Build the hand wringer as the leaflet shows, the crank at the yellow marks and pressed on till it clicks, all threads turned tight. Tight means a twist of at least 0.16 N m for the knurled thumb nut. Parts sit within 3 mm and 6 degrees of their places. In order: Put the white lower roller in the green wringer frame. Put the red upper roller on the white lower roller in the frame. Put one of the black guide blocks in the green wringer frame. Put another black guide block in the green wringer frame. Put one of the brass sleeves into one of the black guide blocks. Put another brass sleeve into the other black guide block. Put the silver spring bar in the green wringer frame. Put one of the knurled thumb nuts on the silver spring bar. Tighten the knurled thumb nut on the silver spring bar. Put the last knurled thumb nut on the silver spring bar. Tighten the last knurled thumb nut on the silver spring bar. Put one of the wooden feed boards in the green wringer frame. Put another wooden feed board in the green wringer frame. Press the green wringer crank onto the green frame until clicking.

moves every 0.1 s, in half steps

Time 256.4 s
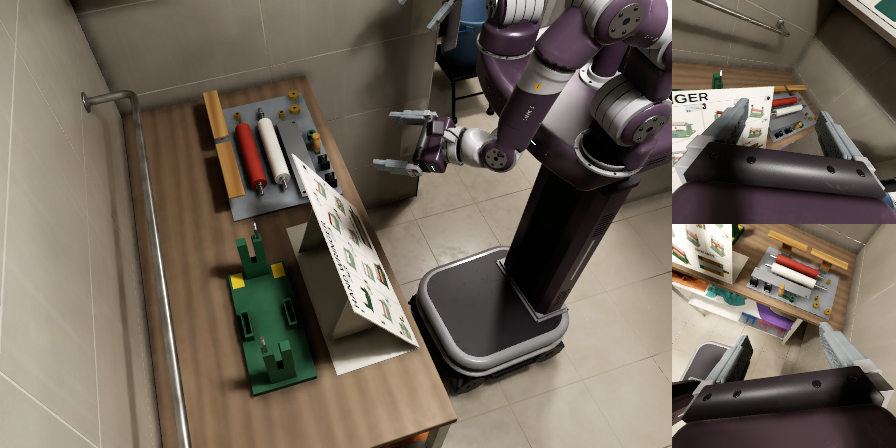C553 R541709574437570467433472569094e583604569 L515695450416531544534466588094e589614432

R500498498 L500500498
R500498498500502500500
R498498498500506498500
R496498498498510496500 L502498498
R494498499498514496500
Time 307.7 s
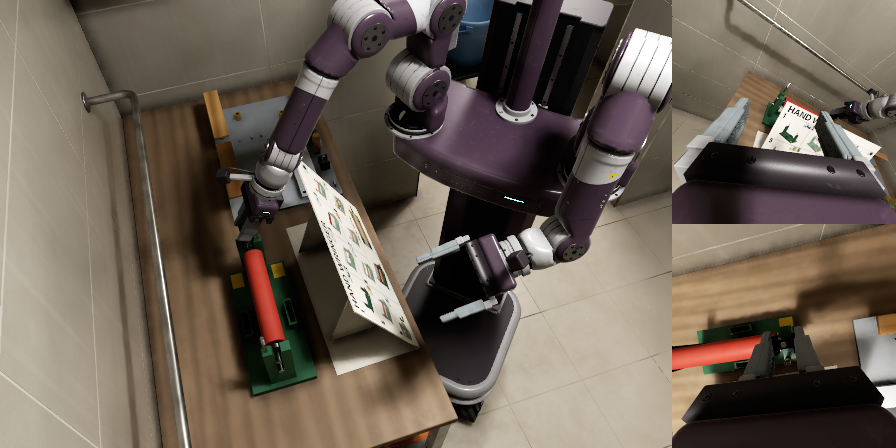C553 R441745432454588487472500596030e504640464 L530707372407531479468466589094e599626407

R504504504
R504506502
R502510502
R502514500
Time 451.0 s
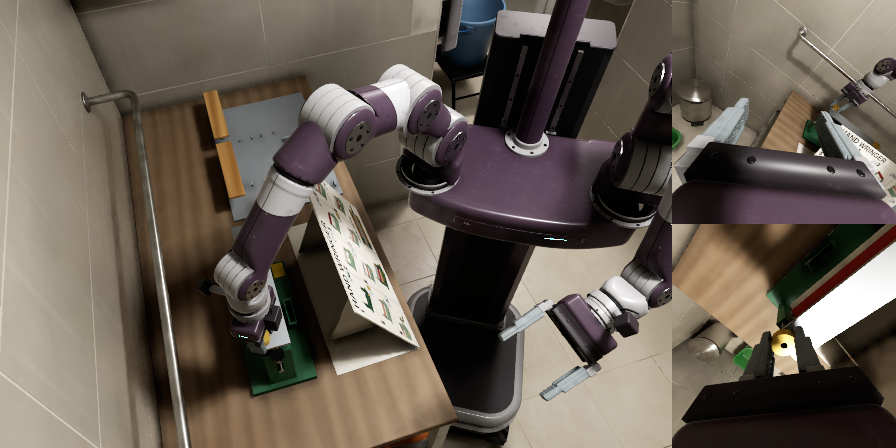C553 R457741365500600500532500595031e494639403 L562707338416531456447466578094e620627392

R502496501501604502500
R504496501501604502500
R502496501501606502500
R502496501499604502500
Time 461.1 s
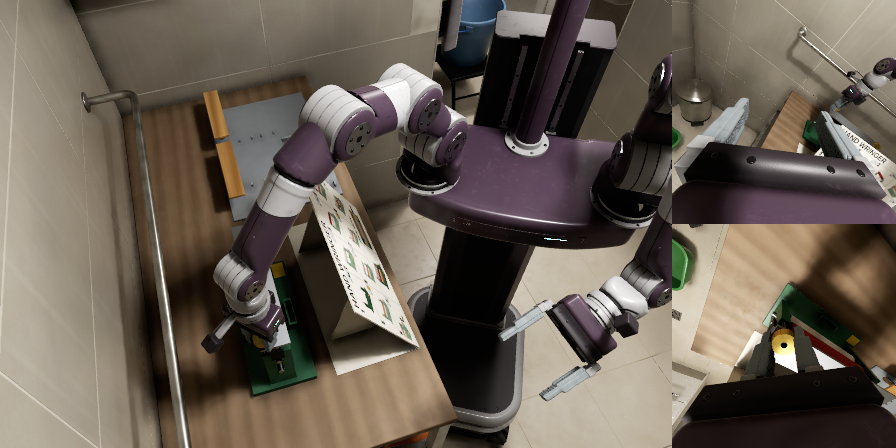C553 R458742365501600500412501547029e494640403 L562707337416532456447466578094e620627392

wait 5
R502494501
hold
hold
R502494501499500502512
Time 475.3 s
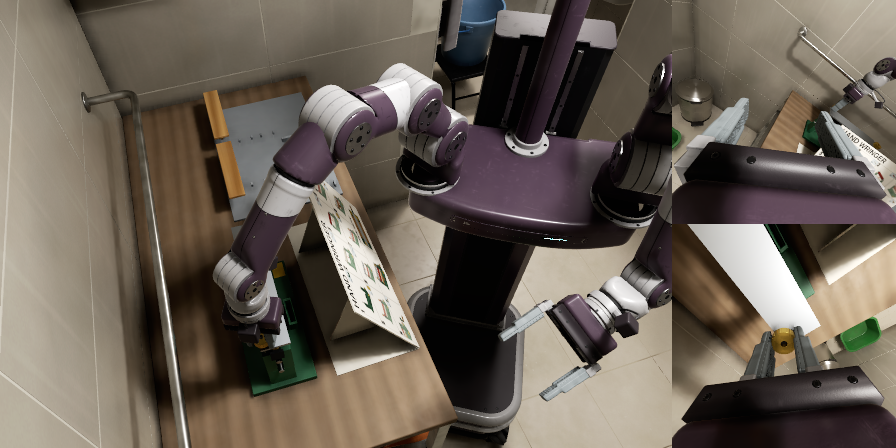C553 R458741365501600500598499479029e494640403 L562707337416532456447466578094e620627392

R502496501501606504500
R502496501501606504500
R502496501499606504500
R502496501499608504500
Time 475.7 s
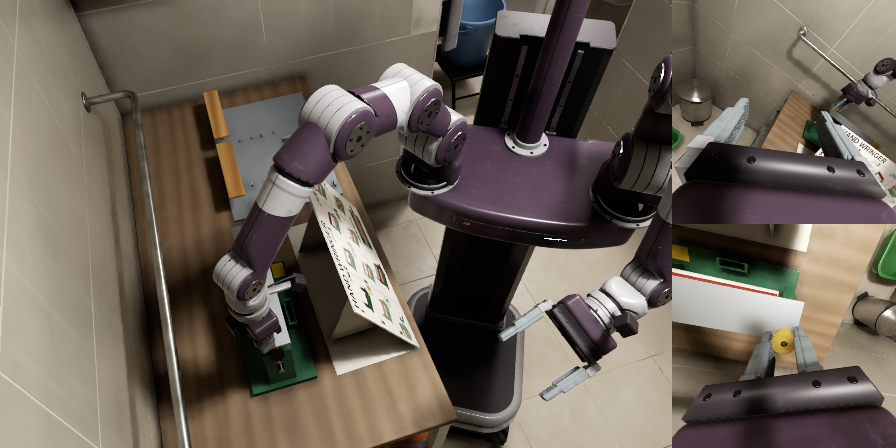C553 R458741365501600500555499416029e494640403 L562707337416532456447466578094e620627392

R502496501501608504500
R502496501501608504500
R502496501501606504500
R502496501501606502500
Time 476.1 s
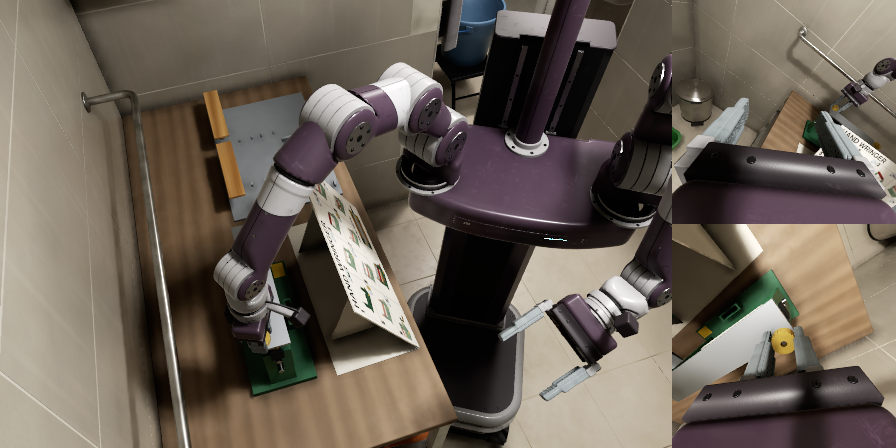C553 R458741365501600499479500402029e494640403 L562707337416532456447466578094e620627392

R502496501501606502500
R502496501501606504500
R502496501501606504500
R502496501501606502500
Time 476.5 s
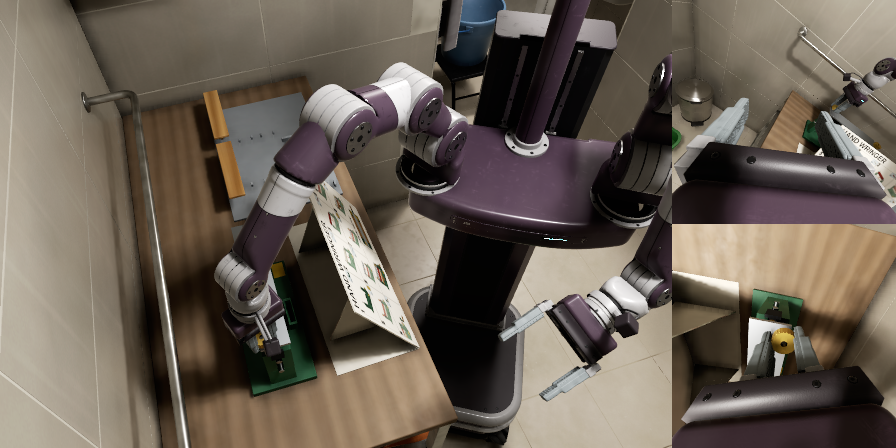C553 R458742365500600500416500445029e494640403 L562707337416532456447466578094e620627392

R502496501499608502500
R502496501499608504500
R502496501501606504500
R502496501501606504500
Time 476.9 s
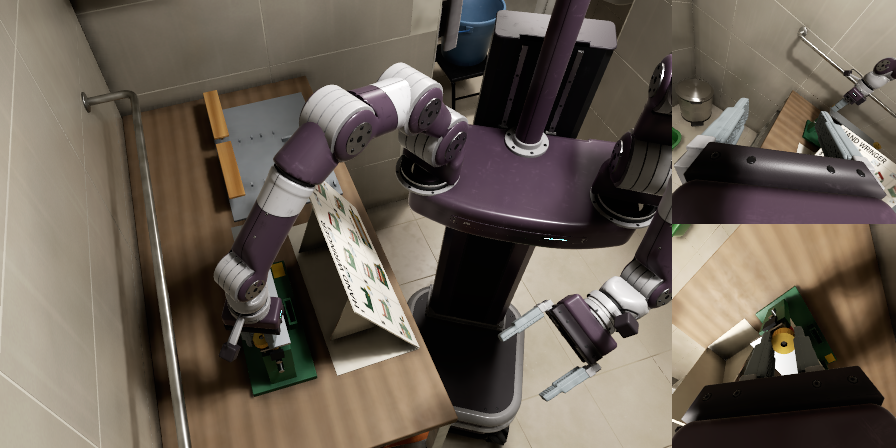C553 R458742365501600500401501511029e494640403 L562707337416532456447466578094e620627392

R502496501499584504500
R502496501499542502500
hold
hold
R502496501501500502512
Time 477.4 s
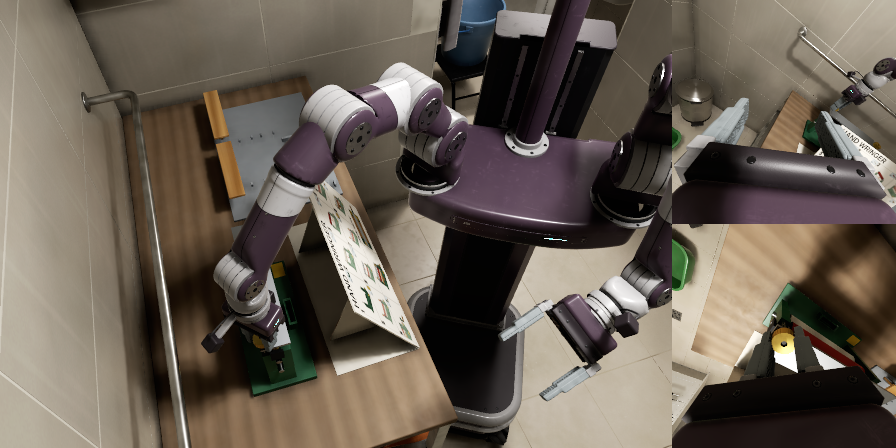C553 R458742365501600500412501547029e494640403 L562707337416531456447466578094e620627392

hold
R502496501499500502500
hold
hold
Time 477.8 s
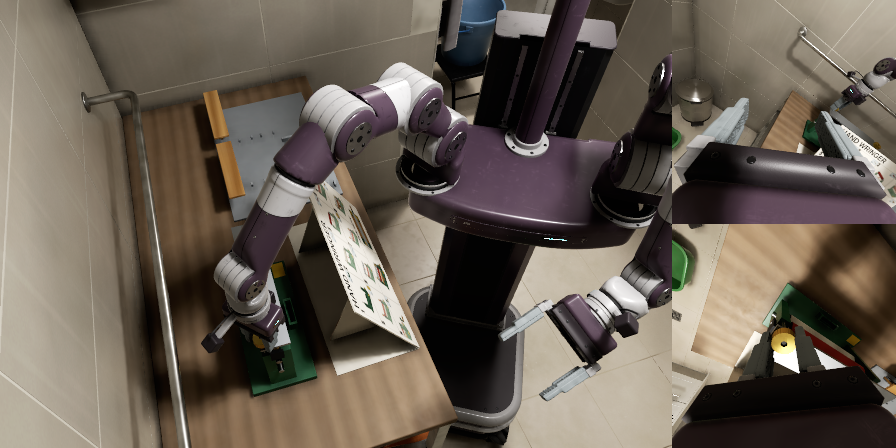C553 R457741364500600500412500547042e494640403 L562707337416532456447466578094e620627392

hold
R503498503500492500500
R503498503500456500500
R501498502500418500500
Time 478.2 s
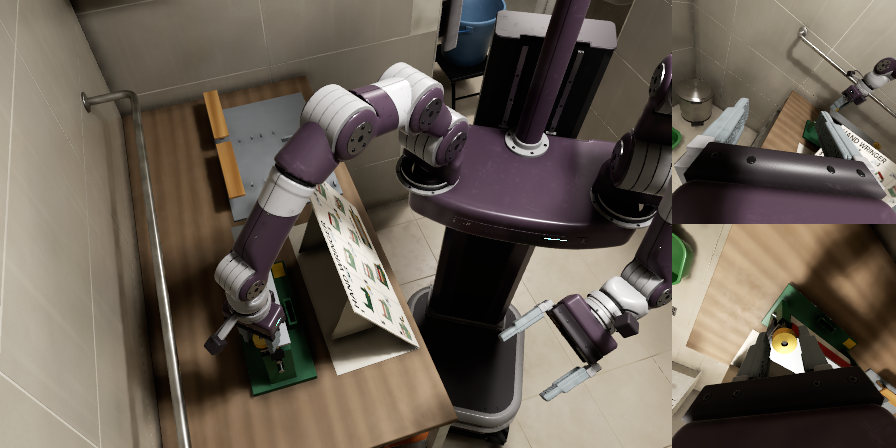C553 R458741364500600500407500535041e495639403 L562707337416531456447466578094e620627392

R501498502501398498500
R501498502501394498500
R501498502501392498500
R502498501501392498500
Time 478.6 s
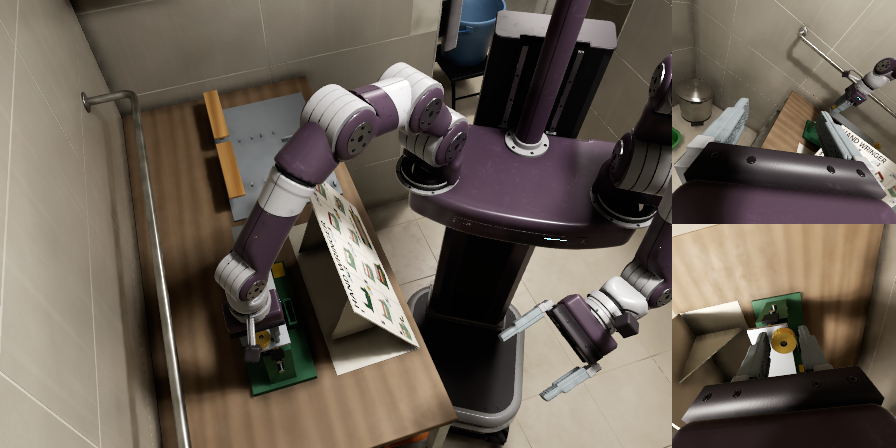C553 R457741365500600500408500461041e495639403 L562707337416532456447466578094e620627392

R502496501501394498500
R504498501501394498500
R503498503501394498500
R503498503501392498500
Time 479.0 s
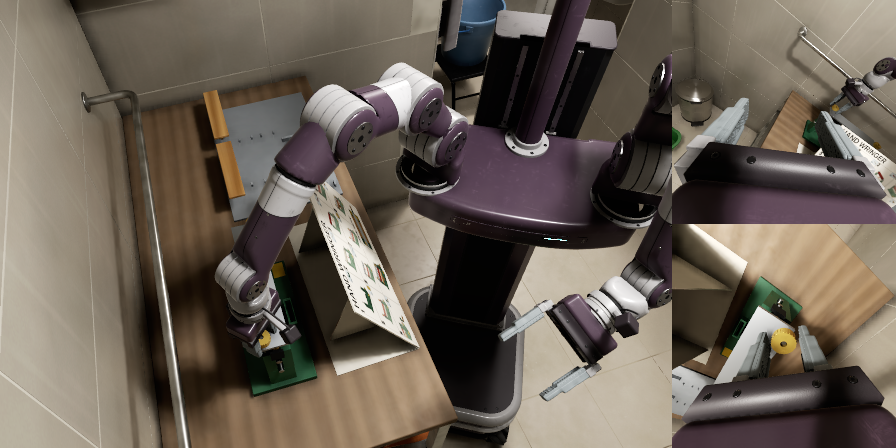C553 R458741365500600500463500407041e495639403 L562707337416531456447466578094e620627392

R501496502499394498500
R502498501501394498500
R502498501501394498500
R502498501501394498500
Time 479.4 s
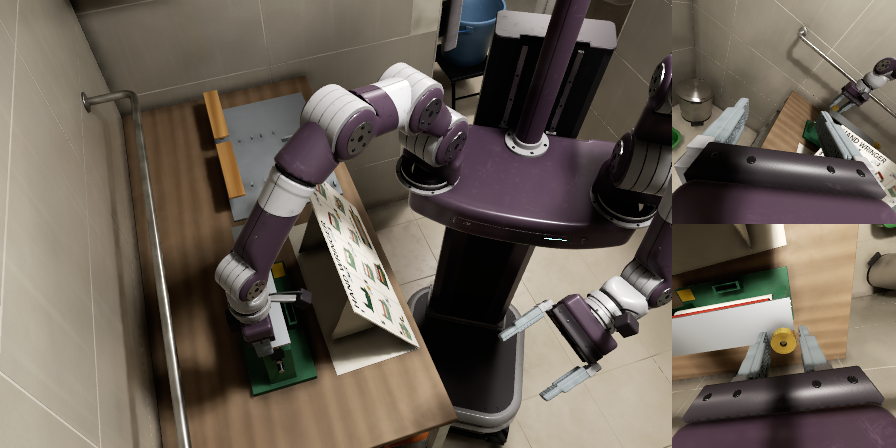C553 R458741364500600500539500408041e495639403 L562707337416531456447466578094e620627392

R501498502501394498500
R501498502501392498500
R503496503501392498500
R503496503501392498500
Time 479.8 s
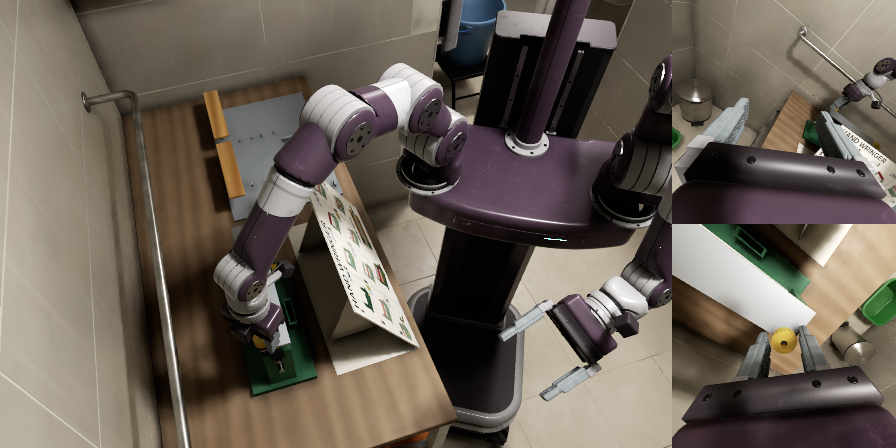C553 R458741365500600500593500462041e494639403 L562707337416532456447466578094e620627392

R502498501501392498500
R502498501501400498500
R502498501500438500500
hold
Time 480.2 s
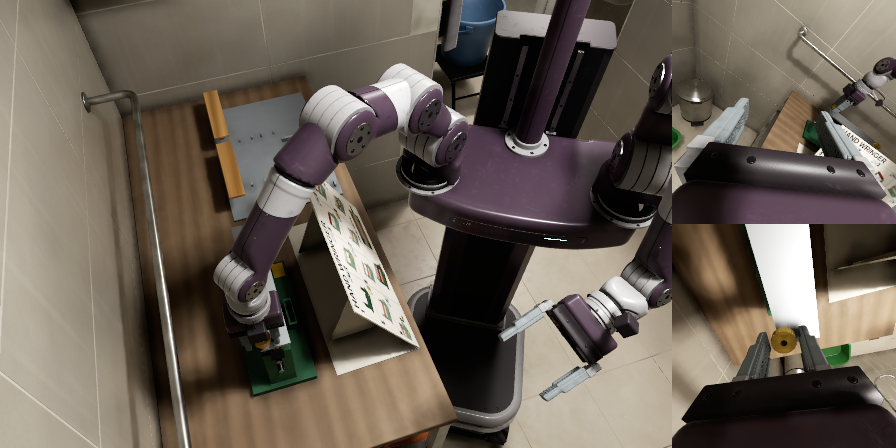C553 R458741364500600501596499527041e494640403 L562707337416532456447466578094e620627392

hold
R501496502500500500500
hold
hold
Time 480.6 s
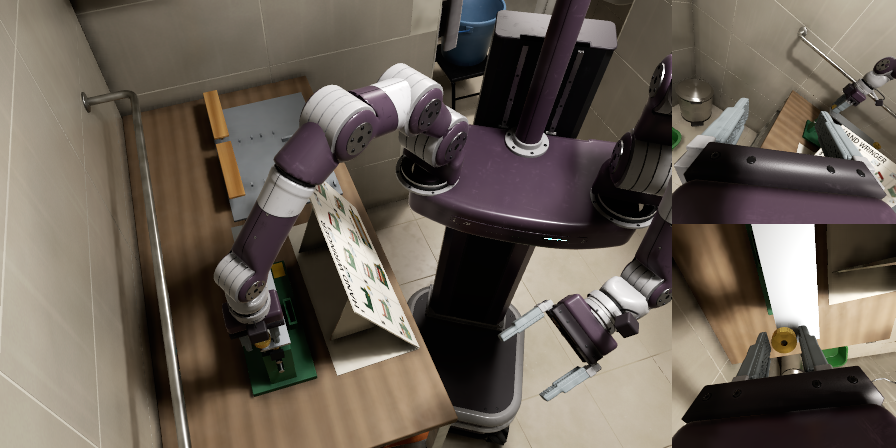C553 R458741365500600501596500529041e494640403 L562707337416531456447466578094e620627392

R502498501500500500481
hold
hold
R501498502
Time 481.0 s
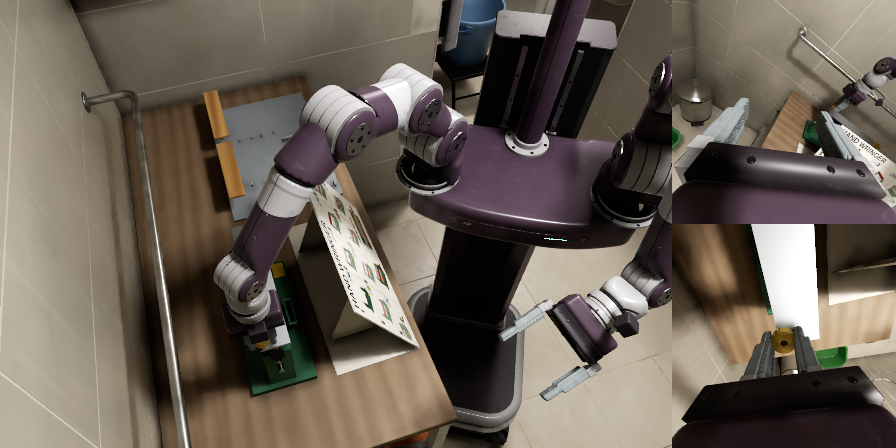C553 R458741365500600501596499529029e494640402 L562707337416531456447466578094e620627392

R501498502498508501500
R501498502499544502504
R502498501499584502500
R502498501499604502500
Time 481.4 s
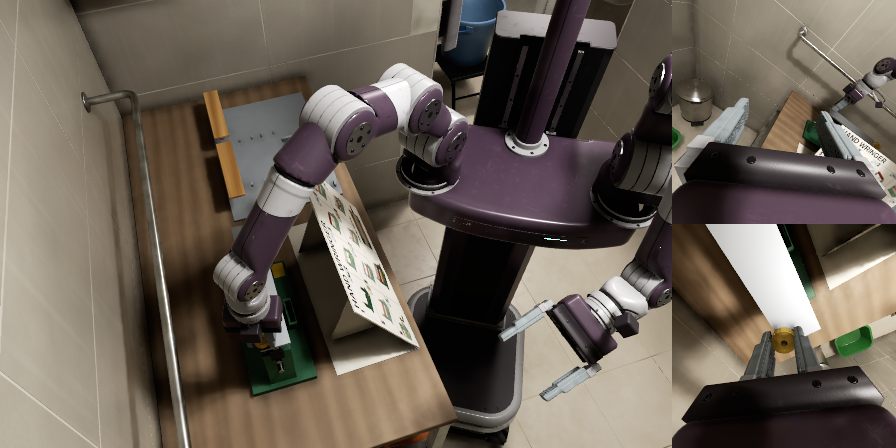C553 R458741365501600500599499488029e494640403 L562707337416531456447466578094e620627392

R502498501499608504500
R501498502499608504500
R501498502501608504500
R501498502501610504500
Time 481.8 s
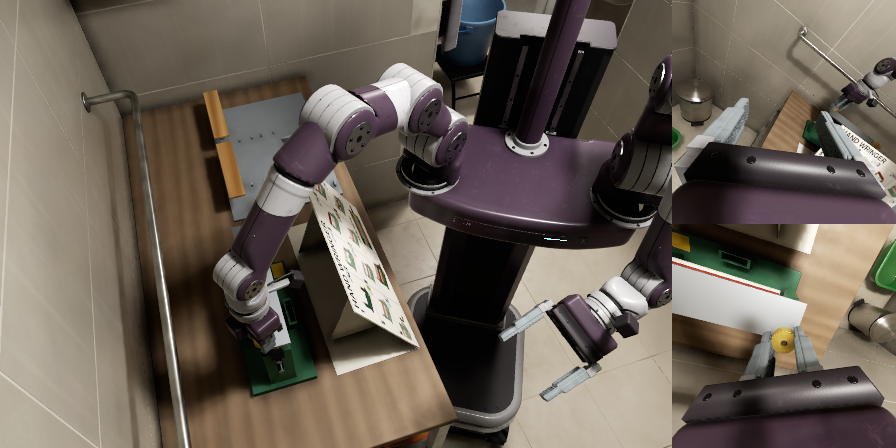C553 R458741365501600500561499421029e494640403 L562707337416532456447466578094e620627392

R502498501501608504500
R502498501501608504500
R502498501501608502500
R502498501501608502500
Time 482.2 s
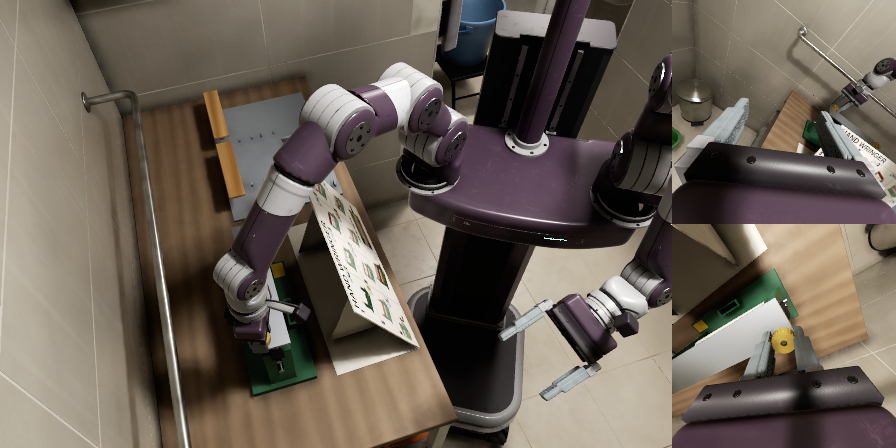C553 R458741365501600499486499401029e494640403 L562707338416531456447466578094e620627392

R502498501501608502500
R502498501501608502500
R502496501501610504500
R502496501501608504500
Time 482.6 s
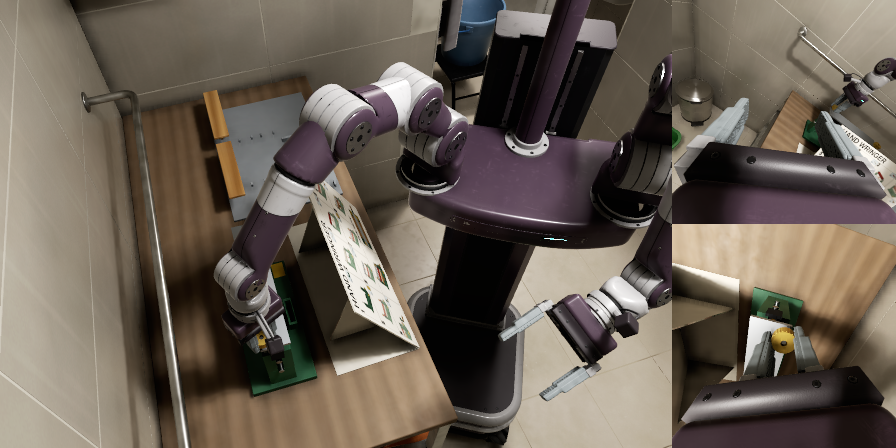C553 R458741365500600500420500440029e494640403 L562707337416532456447466578094e620627392

R502496501501608502500
R502496501499610502500
R502496501499604502500
R501496502501568502490
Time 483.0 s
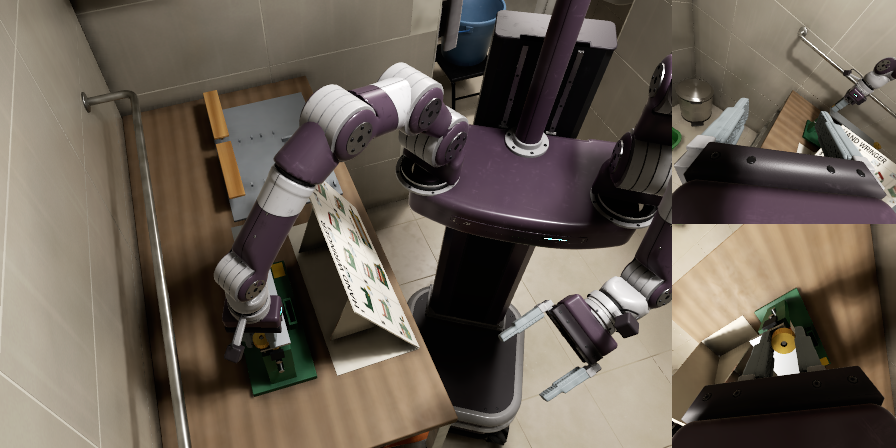C553 R458741364501600500400501509032e494640403 L562707337416532456447466578094e620627392

R503498503501528502500
hold
hold
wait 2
R501498502500516500500
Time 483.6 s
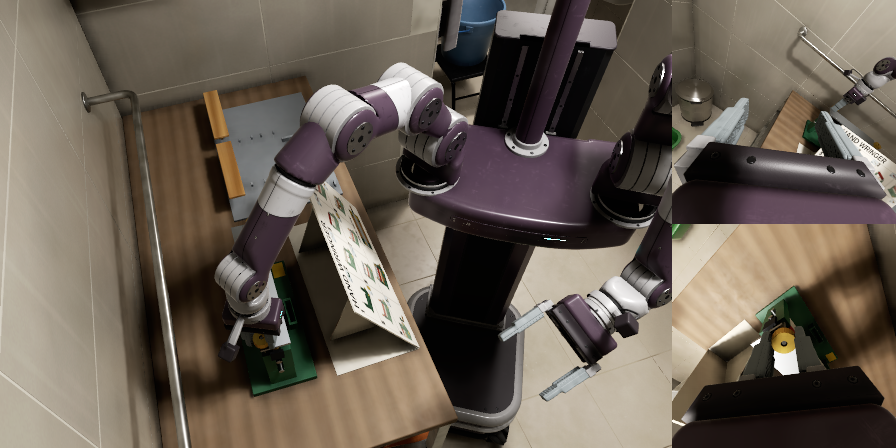C553 R458741364500600500401500514031e495639403 L562707337416532456447466578094e620627392

R501498502500528500500
R502498501499522502500
R502498501499510502500
hold
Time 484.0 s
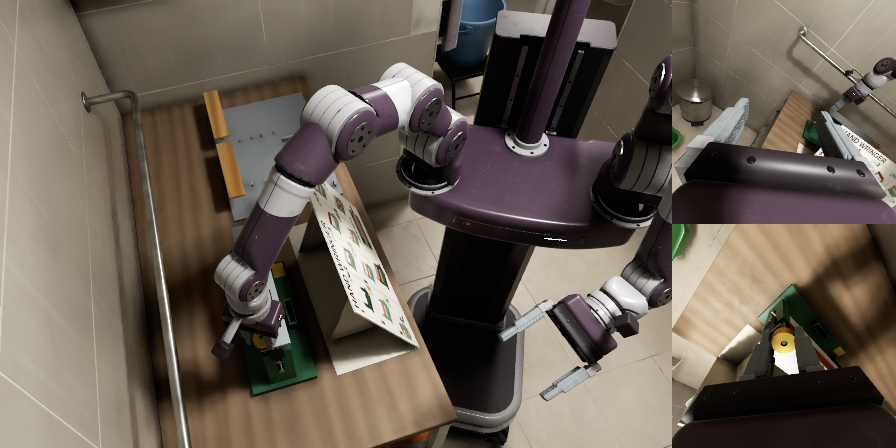C553 R458741365500600500404500527031e495640403 L562707337416531456447466578094e620627392

hold
R501498502500500500511
hold
hold
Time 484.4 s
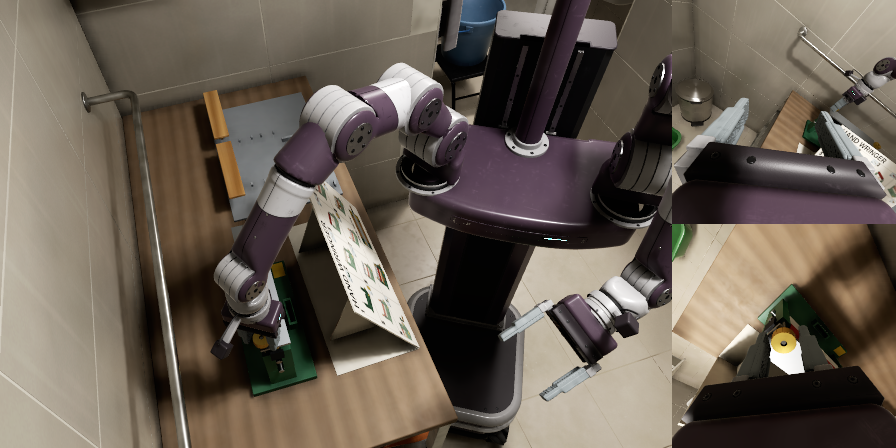C553 R457741365500600500404500527041e494640403 L562707337416531456447466578094e620627392

hold
hold
hold
R504496501500500500481
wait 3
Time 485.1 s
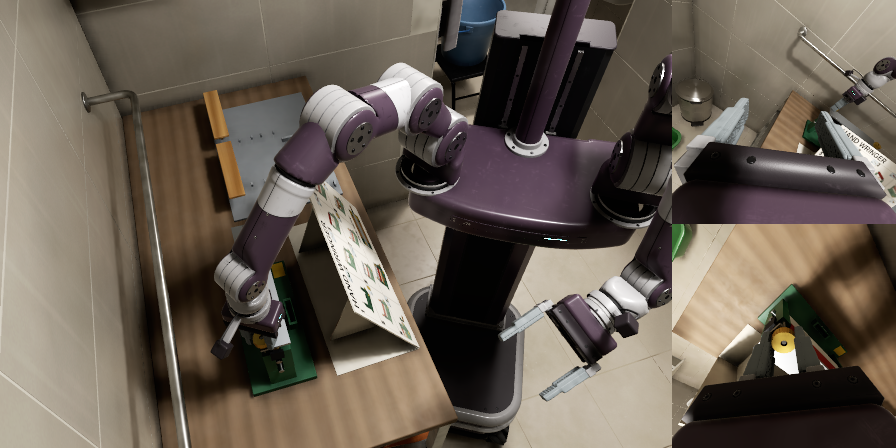C553 R458741365500600500404500527031e495640403 L562707337416532456447466578094e620627392

R502498501499508502500
R502498501499522502500
R501498502499524502500
R501498502500514500500
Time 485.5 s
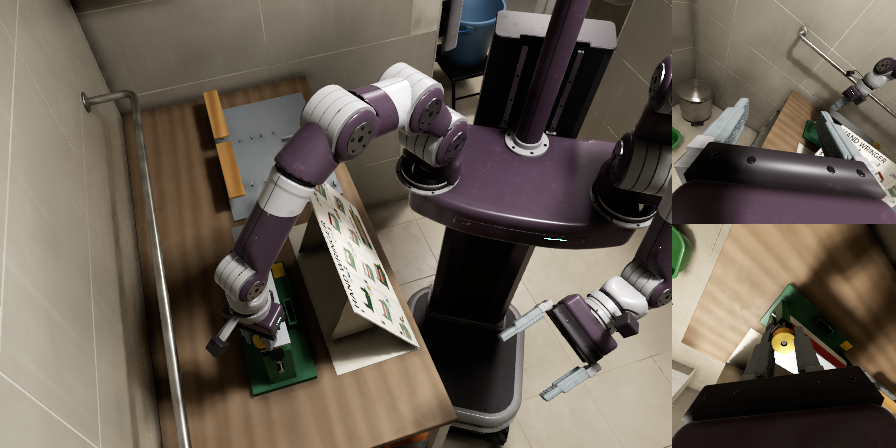C553 R458741365500600500408500539030e495640403 L562707337416531456447466578094e620627392

hold
hold
R502498501499516502504
R502498501499532502500
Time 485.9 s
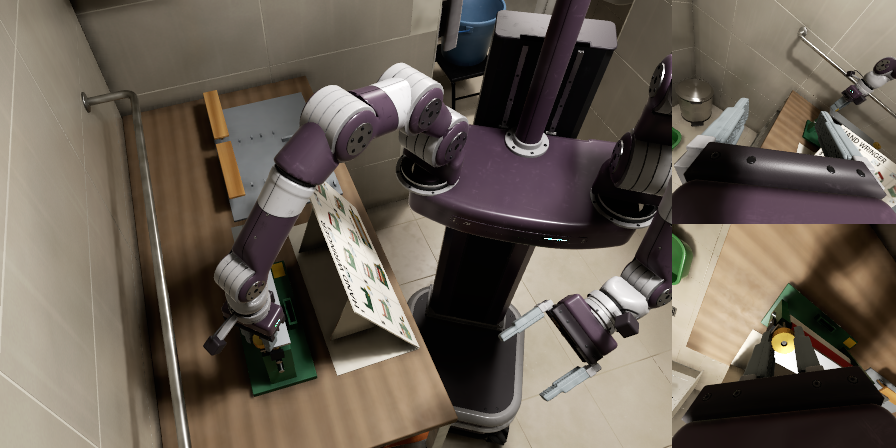C553 R458741364500600500410500543030e494640403 L562707337416531456447466578094e620627392

R501498502499528502500
hold
hold
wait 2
R503498503500502500511
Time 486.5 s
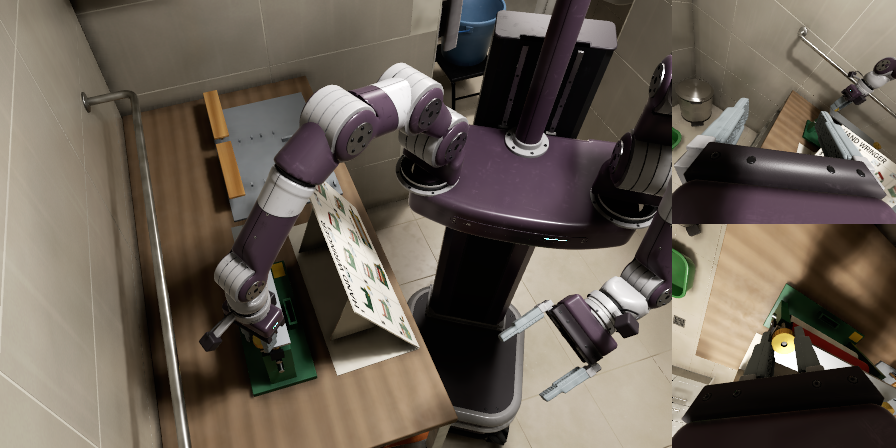C553 R457741364500600500415500552030e495640403 L562707337416532456447466578094e620627392

hold
hold
hold
hold
hold
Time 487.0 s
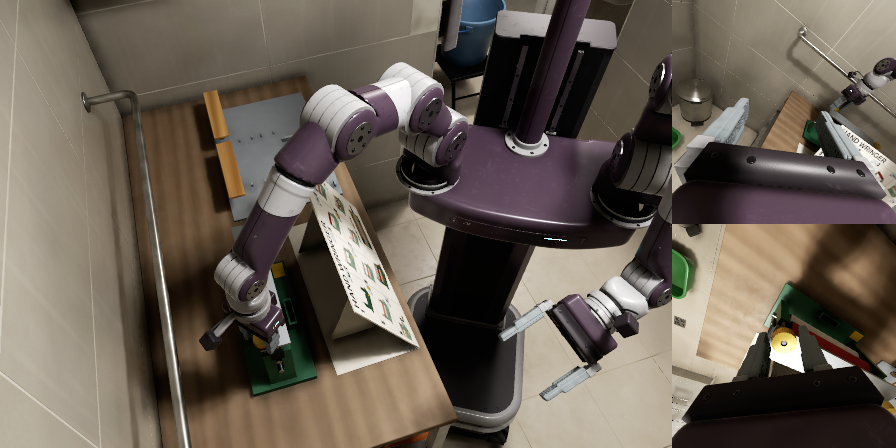C553 R458741365500600500415500553041e495640403 L562707337416532456447466578094e620627392

R501482502 L518500503502498499500
R503468503e503494503 L536502505505494497500e512488501
R503458503e506494508 L566506507508486494500e521480506
R505456505e509498506 L591510509511482490500e531474508
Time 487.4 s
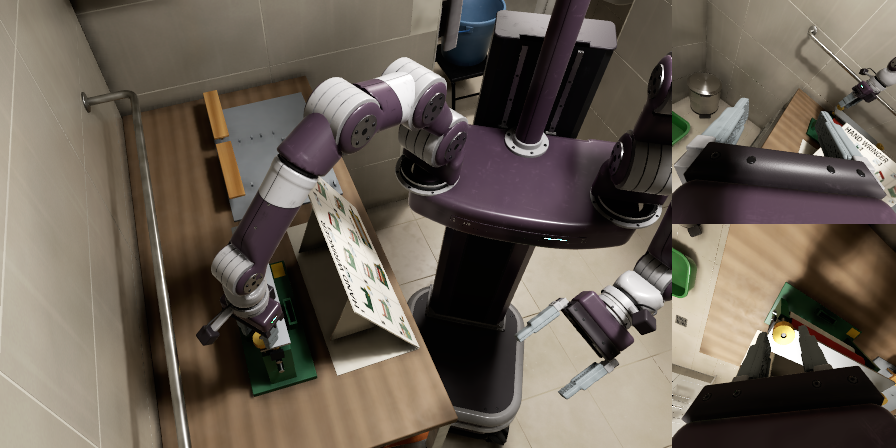C553 R457735365500600500415500553041e496638404 L572708338420536452440465572094e623625393

R510462511499502502500 L603510508511480488500e538474514
R518474519e510486509 L607512509514480487500e539476518
R527486532500502500500 L611514510514478487500
R535492540 L611514510514476487500
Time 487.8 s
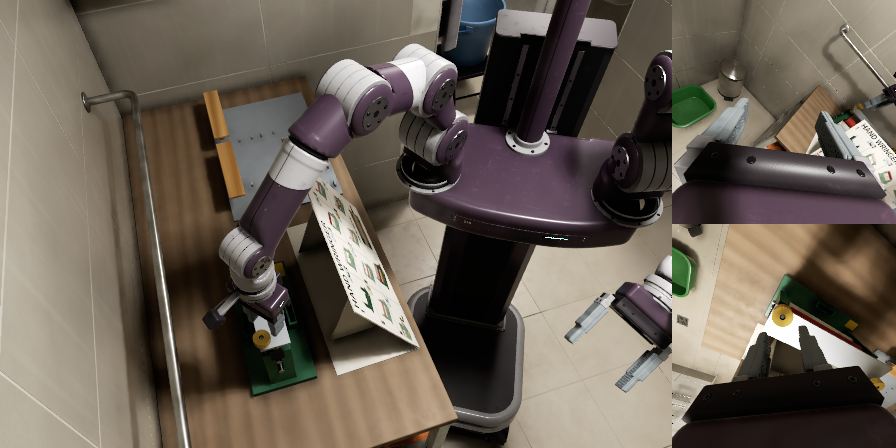C553 R461731369500600500416500554041e500633409 L594711340432548445427465559094e631620396

R535494540 L611514510516478488500
R528498534500502500500 L611514510516478486500
R517500521 L611514510514478485500
L611512510514478485500
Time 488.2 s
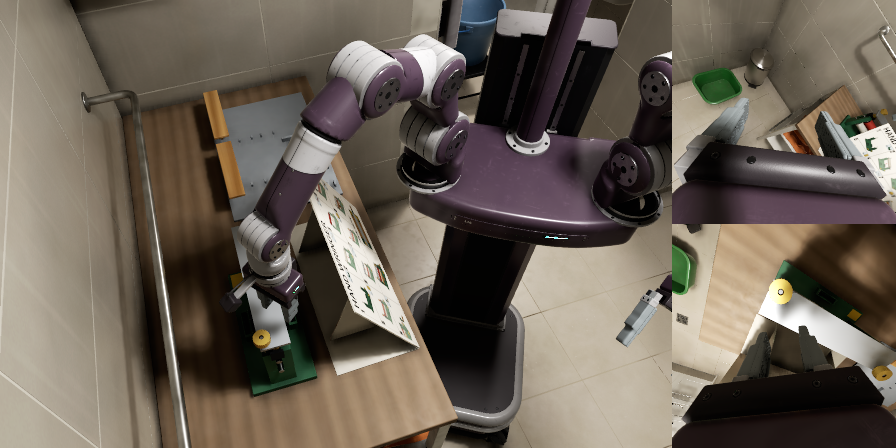C553 R466731375499600499417500555041e504629413 L617713342445559441416466543094e638617401

R501498502 L609512512514478487500
L601512510514478487500
L577510508511484490500
L550506505506490491500
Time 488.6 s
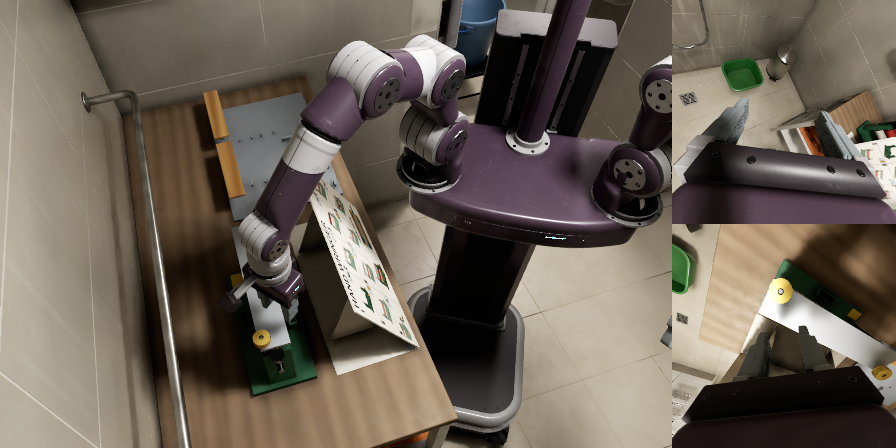C553 R466731375500600500417500555041e504629413 L636716344458567440409469530094e643615404

L526502505503494495500
hold
hold
hold
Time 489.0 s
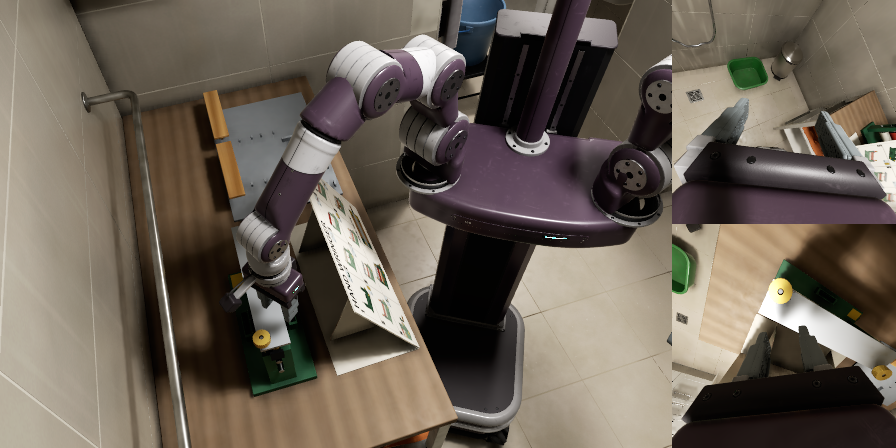C553 R466731375500600500416500555041e504629413 L637716344460569440408471528094e643615404

L502500501
B500500499
B499500490
B496500473
B493500456
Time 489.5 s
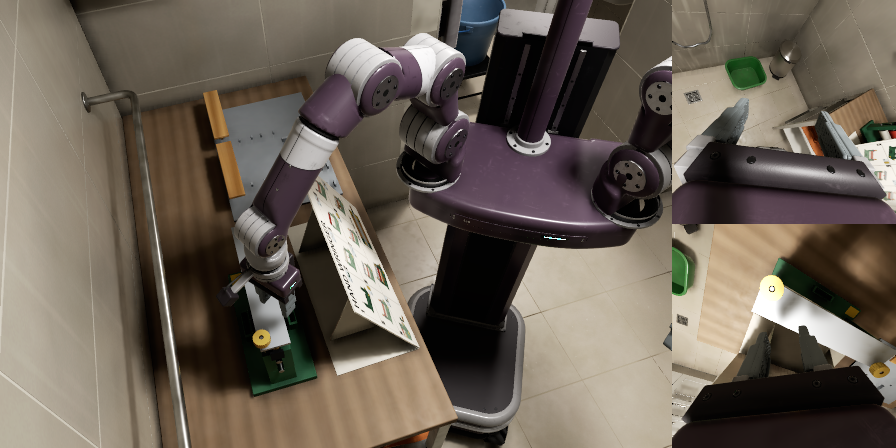C553 R464731380500600500418500558041e503629416 L634716342458569441409471531094e642615403

B492500444
B492500439
B492499442
B493499453
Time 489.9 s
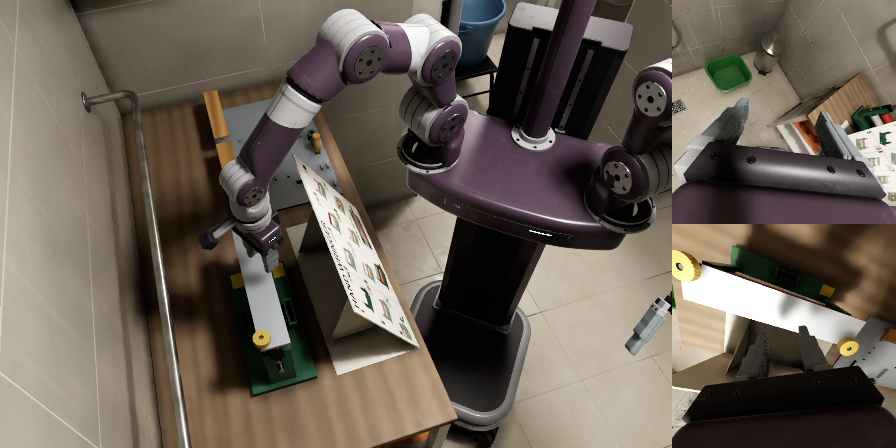C553 R455731405500600500429500571041e500629434 L617716340449569449416471545094e634615398

B496500469
B498500484
B499499484
B498497471
